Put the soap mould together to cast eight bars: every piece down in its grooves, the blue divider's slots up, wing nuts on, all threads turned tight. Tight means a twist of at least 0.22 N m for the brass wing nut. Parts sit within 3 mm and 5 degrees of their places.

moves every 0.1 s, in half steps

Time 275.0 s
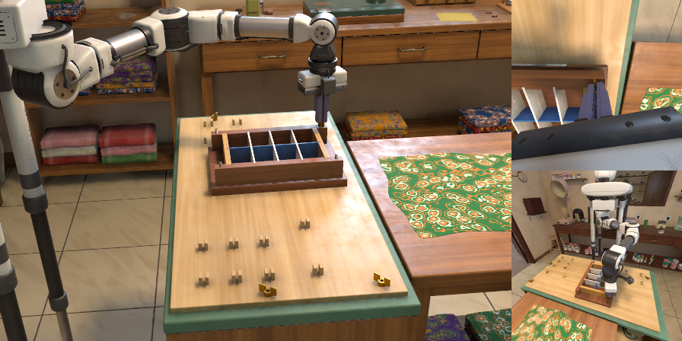C528 R539661626500600500597500524004e448603635

R500500500500614500500
R500500500500614500500
R500500500500610500500
R500500500500592500500
R500500500500572500500
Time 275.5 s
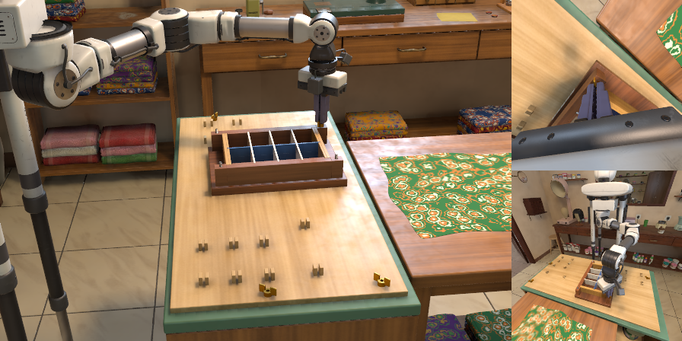C528 R539661626500600500580500440004e448603635

R500500500500556500500
R500500500500544500500
R500500500500526500500
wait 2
R500500500500502500517
hold
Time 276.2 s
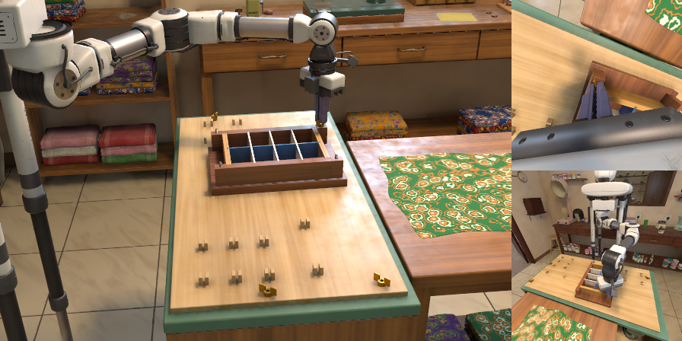C528 R539661626501600500563500422004e448603635

hold
hold
hold
hold
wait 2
R498482502
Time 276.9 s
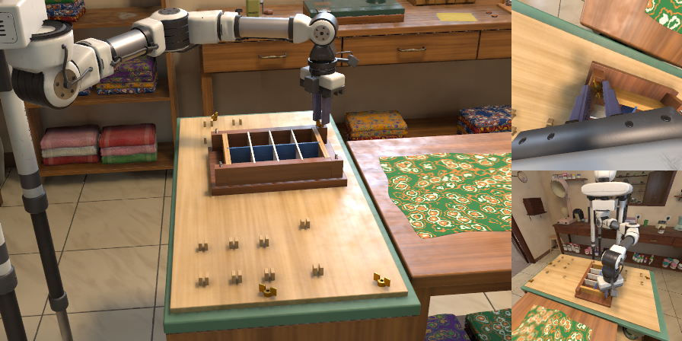C528 R539661626501600500562500422021e448603635

R491466507
R461460529500494500500
R430470552500486500500
R402482573498480500500e402498558
R389492581498478500500
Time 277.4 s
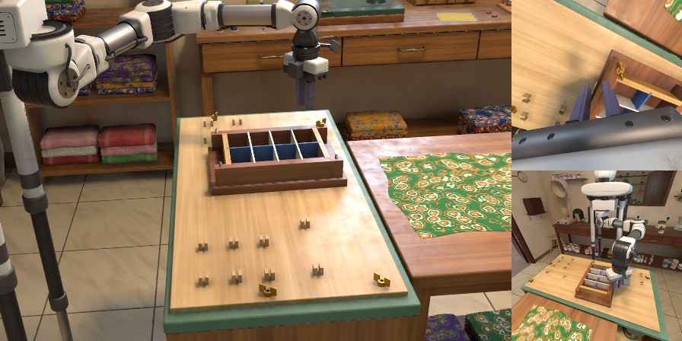C528 R526654635501600500568499427021e436599643

R382500586500478502500
R382500586500478502500
R384500586500478502500
R384500586500478500500
R382500586500478500500
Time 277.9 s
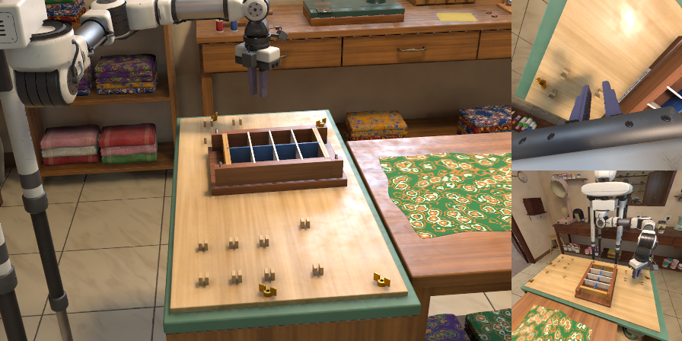C528 R497654657501600500581499441021e406600652

R384502584500478500500
R391510579500480502500
R405520571500482502500
R430538552500486502500
R455552534500490500500
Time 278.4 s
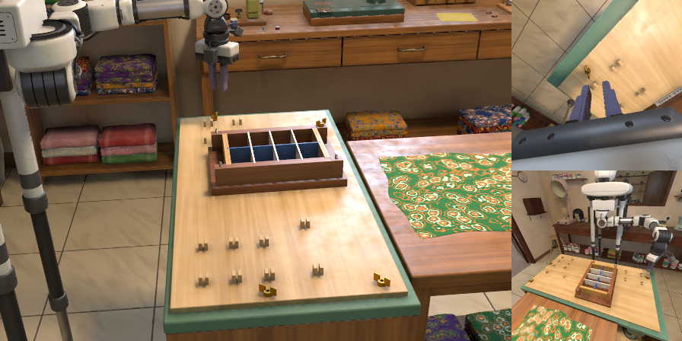C528 R473656674501600500589499455021e383601653

R477556517e480534499
R489546508500498500500e492532503
R495526503
hold
R502500500
